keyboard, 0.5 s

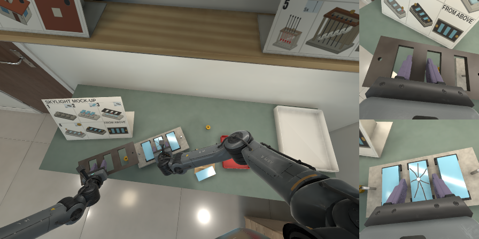R -114 915 215, -25 74 62, 93 0 37, 66. L -421 844 102, -26 71 65, 93 0 37, 38. Base. Camera 976, 0 92 40, 100 0 0

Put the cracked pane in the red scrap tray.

R> x27 L> x10
